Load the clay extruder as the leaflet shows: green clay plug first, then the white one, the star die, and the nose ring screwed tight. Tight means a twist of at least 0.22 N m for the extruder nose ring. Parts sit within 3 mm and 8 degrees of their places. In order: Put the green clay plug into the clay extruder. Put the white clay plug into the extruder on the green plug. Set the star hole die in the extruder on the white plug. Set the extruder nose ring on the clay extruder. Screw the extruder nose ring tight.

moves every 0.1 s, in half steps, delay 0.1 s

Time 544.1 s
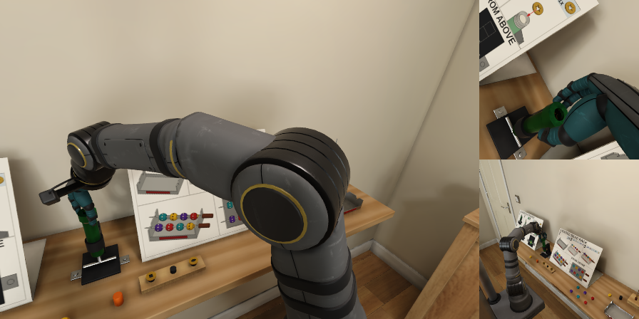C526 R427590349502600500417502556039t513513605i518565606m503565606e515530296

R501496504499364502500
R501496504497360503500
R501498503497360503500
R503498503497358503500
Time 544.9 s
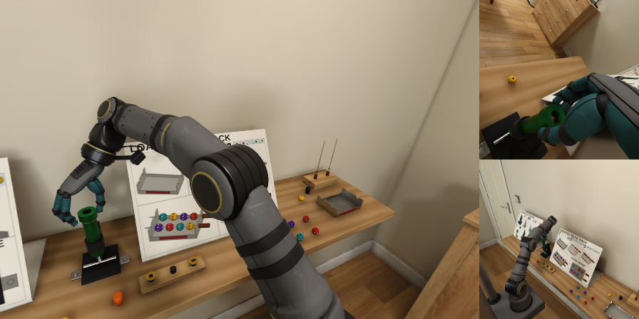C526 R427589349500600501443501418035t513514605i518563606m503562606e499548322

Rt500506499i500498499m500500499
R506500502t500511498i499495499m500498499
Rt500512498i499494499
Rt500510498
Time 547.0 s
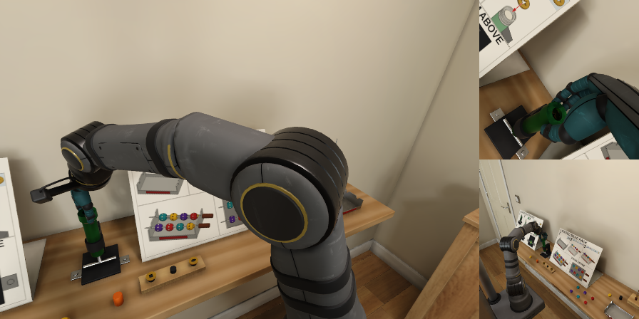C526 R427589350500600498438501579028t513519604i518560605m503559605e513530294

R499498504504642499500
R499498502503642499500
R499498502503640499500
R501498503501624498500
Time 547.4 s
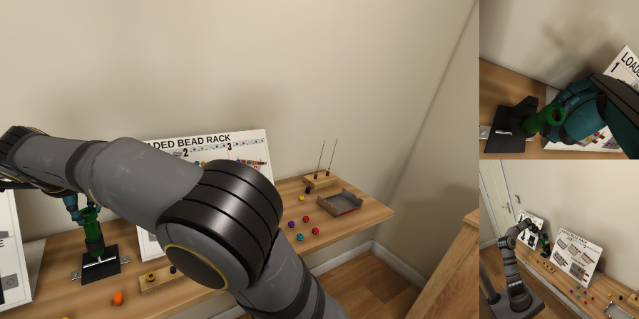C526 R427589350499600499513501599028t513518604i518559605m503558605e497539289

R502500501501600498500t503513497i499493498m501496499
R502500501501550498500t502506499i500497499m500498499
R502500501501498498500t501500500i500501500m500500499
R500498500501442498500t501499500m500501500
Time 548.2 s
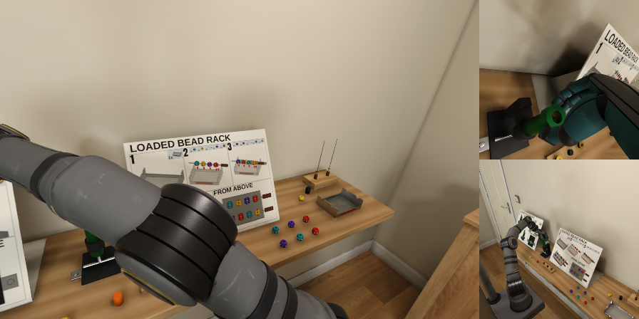C526 R427589350499600500529500596034t513515604i518561605m503561605e493542290

R501500496501358498500
R501500498503362499500t500500499i500501500m500502500
R502498501502366501500t500501500
R501498503502370501500m501501500
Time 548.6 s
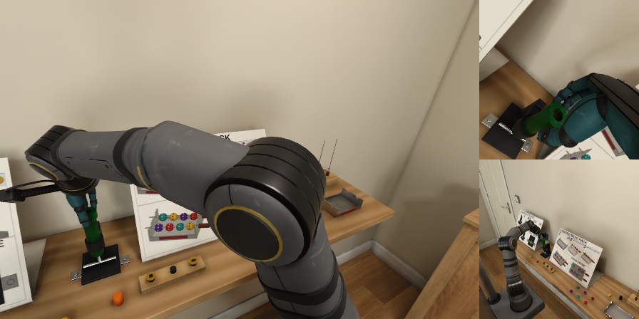C526 R427590349501600499451501587039t512512604i518564605m503564605e511531293

R503496505502372501500e527498553
R501496504501372503500
R501494504499368502500
R499496502497362501500
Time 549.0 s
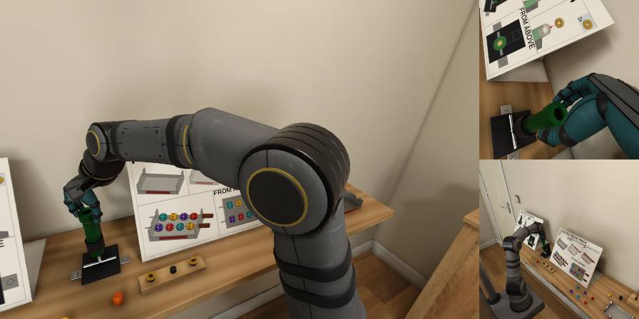C526 R427590349502600501405502532039t513513604i518564605m503565605e516530301

R499496502497358503500
R501498503497356503500
R501498503497356503500
R503500503497366501500t500505500i499496500m500496500
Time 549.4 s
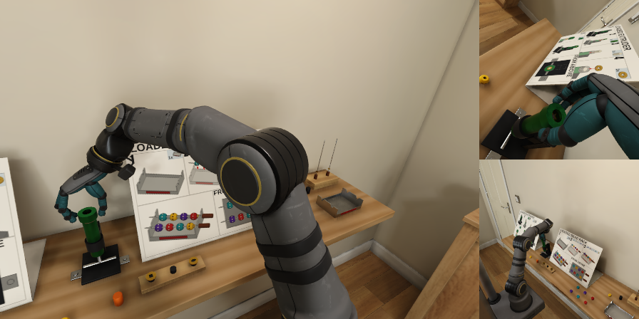C526 R427589349501600501411501455039t513513604i518564605m504565605e509537314

R503502503498388499500
R505502504498418499500t500501500i500495500m500496500
R506502502498452499500t500501500i501500500m500501500
Rt500506499i500498500m500500499
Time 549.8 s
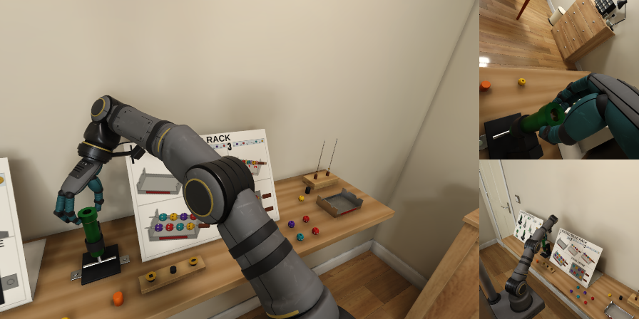C526 R427589350499600501458501409032t513516605i518561605m504561605e496554326

R506502502498492499500t501512498i500494499m500498500
R504500501t501507499i499496499m500499500
Rt501507499i500494499m500498500
Rt501508499m500497500
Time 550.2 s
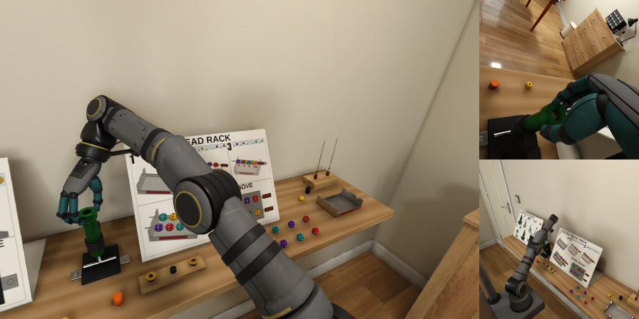C526 R427589350499600500468500405030t513518604i518561605m504561605e493560328

R502500501500502500500i500493499
R502500501500518500500t501510498
R502498501500542500500t501512497i499492498m500497499
R502498501500576500500
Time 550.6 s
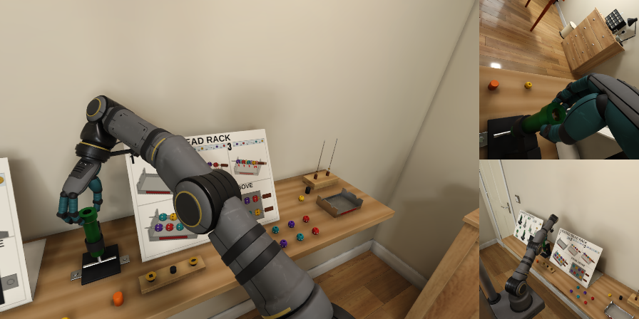C526 R427589350500600500466500406029t513518604i518560605m503560605e493559328

R500498500500606500500
R500498500499628502500
R500500500499636502500
R502500501499640502500
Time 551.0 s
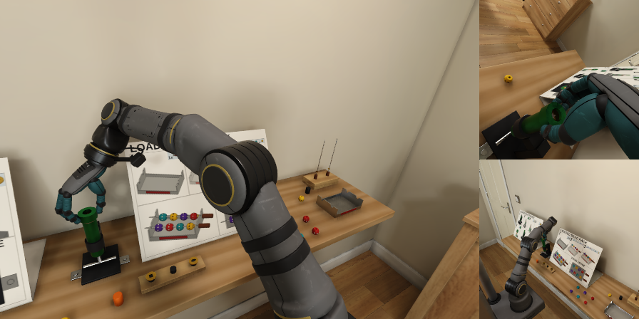C526 R427589349501600500423501436029t512518604i518560605m503559605e505541319

R502500501499638502500t502514497
R501498503501636503500
R499498502501632503500e521478429
R499500502502628501500e498490436
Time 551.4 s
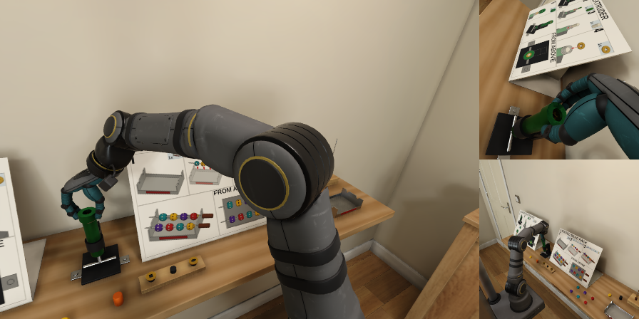C526 R427590349501600500401501511028t512519604i518560605m503560605e516531304

R497498501501626503500
R497498501502628501500t502511498i500490498m500496499e457510450
R499498504502634501500
R499498504503638499500
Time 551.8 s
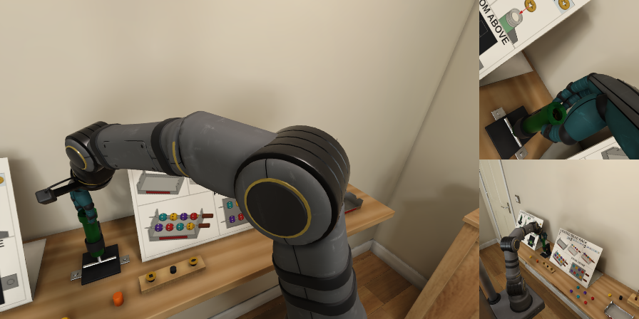C526 R427590349500600498434501575028t512519604i518560605m503560605e515530295

R499498504504640499500
R501498504505640497500
R501498503503640497500t503513497i499493498
R501498503503630499500
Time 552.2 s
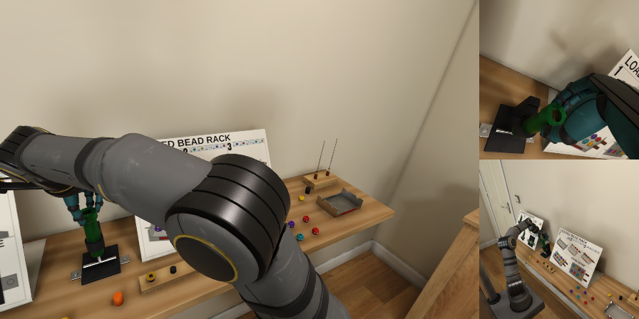C526 R427589350499600499507501600028t512518604i518559605m503559605e499537290

R502500501501610498500
R502500501501568498500t502508499i500496500m500499500
R502500501501514498500t501500500i500499500m500499500
R502500501501458498500t501499500i500501500m500501500
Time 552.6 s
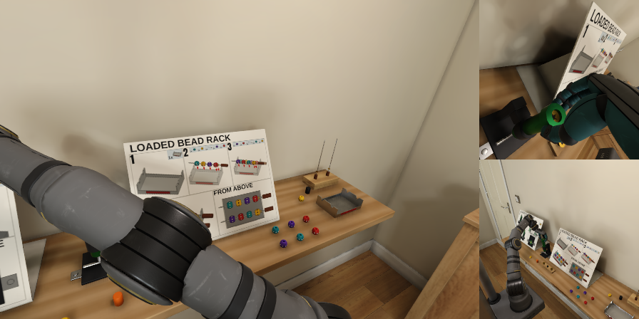C526 R427589350499600500566501575029t511518604i518559605m503559605e483553296

R500498500501410498500t501498500i500501500m500501500
R500500500501380498500t500498500i500502500m500502500
R501500498501364498500t500498500i500503500m500503500
R503502497501360498500t500498500i500503500m500503500
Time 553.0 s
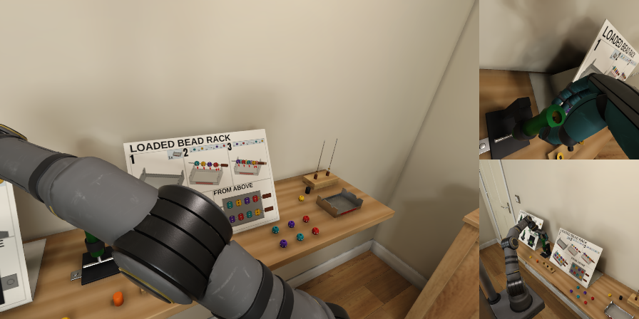C526 R427589350499600500535500594033t512514605i518560605m503561605e492543291

R501500496501358498500t500498500
R501500498503360499500t500499500m500502500
R501498498502364501500i500501500
R502498501502370501500t501501500i500502500
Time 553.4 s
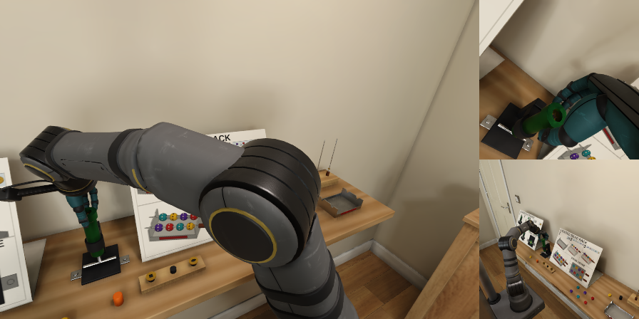C526 R427590350501600499456501590038t512512605i518563605m503564605e510531293

R503496503502372501500e532496551
R503496505502372501500
R501496504501368503500
R499496504499362504500m501501500e471530581
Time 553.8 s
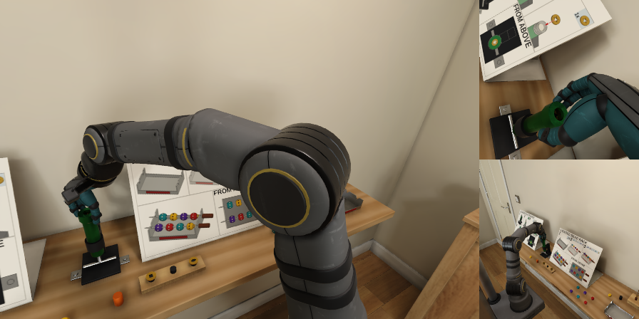C526 R427590349502600500407502537039t513513605i518565605m503565605e517530300

R497496501497358503500
R499496504497358501500
R501498503497358501500
R503500503497362501500t500503500i500498500m500497500
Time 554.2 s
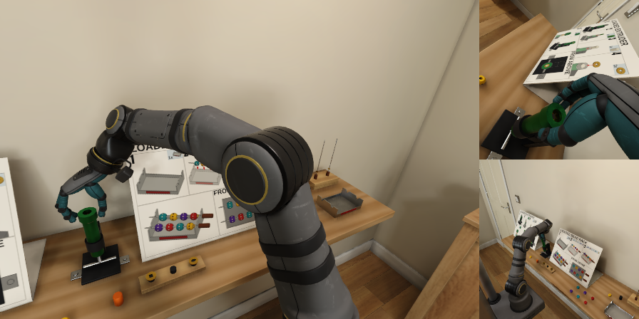C526 R427589349501600502408502460039t513513605i518565605m504565605e510536314

R505502504496380501500t500505500i500496500m500495500
R505502504496406499500t500505500i500495500m500495500
R506502502498442499500t500499500i500495500m500496500
Rt500502500i499500500m499500500
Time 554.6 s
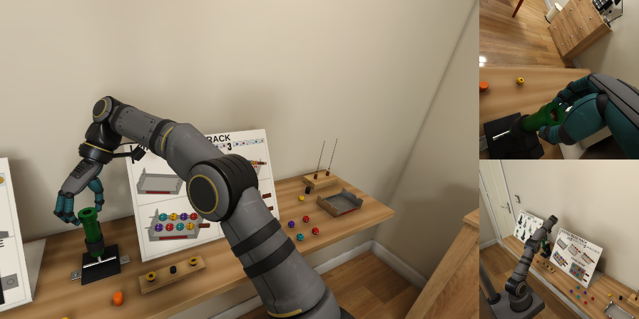C526 R427589350499600501456500410033t513516605i518562605m504561605e497554327

Rt500508498i500497499m500499499
Rt501513498i500494499m500498499
Rt501513497i500492498m500497499
Rt501513497i500491498m500496499
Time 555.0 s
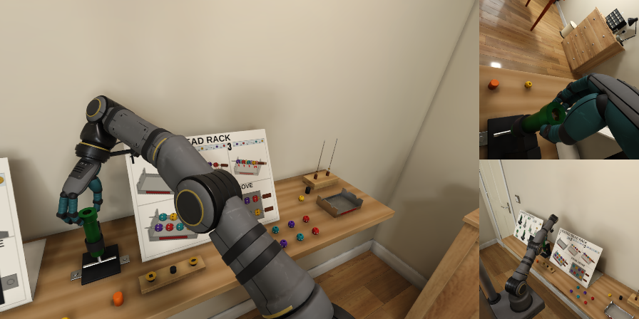C526 R427589350499600501467500406030t513518604i518561605m504560605e493560328

Rm500495499
R502498501500502500500
R502498501500522500500
R502498501500546500500m500496499
R502498501500582500500
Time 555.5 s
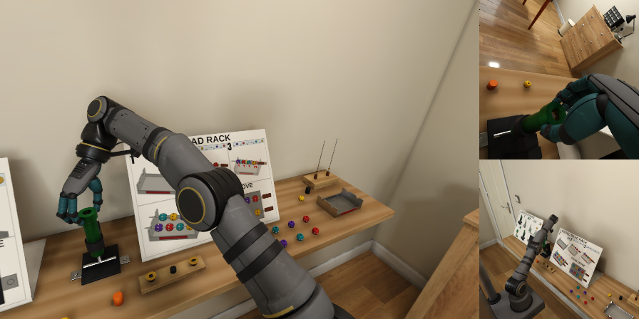C526 R427590350500600500458500409028t513518604i519560605m503559605e496555327

R502498501500612500500
R502498501499630502500
R502498501499638502500
R502500501499640502500
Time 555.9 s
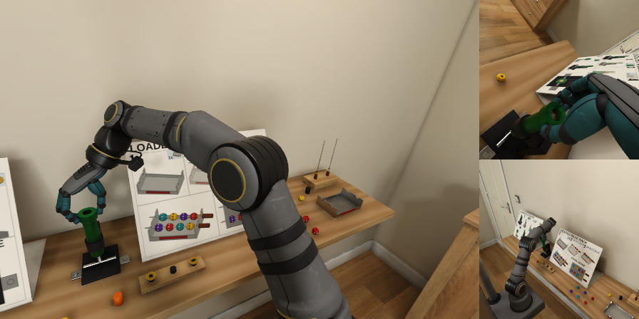C526 R427590350501600500415501447028t512518604i519560605m503559605e507541319

R500500500499640502500
R500498500501636503500t503514497
R499498502501630503500e516480427
R499500502501626503500e492492434
